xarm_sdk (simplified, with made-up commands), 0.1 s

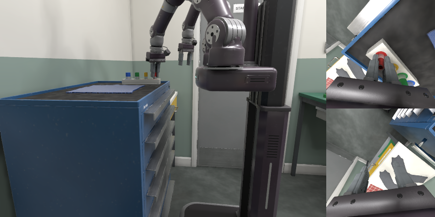R 223 -432 1070, 10 -9 -99, 71 70 1, 60. L 374 -199 1010, 11 -14 -99, 77 63 0, 15. Base. Camera 154 925 1071, 15 -97 -21, -99 -15 -1
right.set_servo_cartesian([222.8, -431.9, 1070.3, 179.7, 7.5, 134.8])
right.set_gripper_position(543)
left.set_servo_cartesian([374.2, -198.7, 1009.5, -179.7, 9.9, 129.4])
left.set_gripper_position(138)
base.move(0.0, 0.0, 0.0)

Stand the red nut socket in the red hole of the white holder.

right.set_servo_cartesian([228.3, -426.0, 1070.3, 180.2, 7.3, 137.3])
right.set_gripper_position(362)
left.set_servo_cartesian([373.7, -198.2, 1010.7, -179.7, 9.9, 129.4])
left.set_gripper_position(292)
